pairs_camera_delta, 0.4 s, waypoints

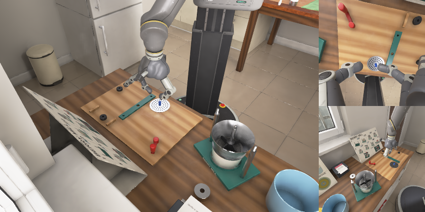R -18 -47 913, -1 73 69, -81 -40 42, 37, tips 0 -35 160, 30 125 157, 0 25 160, -30 121 160. Base. Camera 1461, -1 -74 -68

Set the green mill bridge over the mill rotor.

position x=-77 y=+14 z=+103 rotation rx=-0.9 ry=+5.5 rz=+4.0 grip=-9 thumb thumb_x=+0 thumb_y=+8 thumb_z=-2 middle middle_x=+0 middle_y=+0 middle_z=+0 ring ring_x=+0 ring_y=+4 ring_z=-4 | base forward=+0 left=+0 turn_left=+0.0
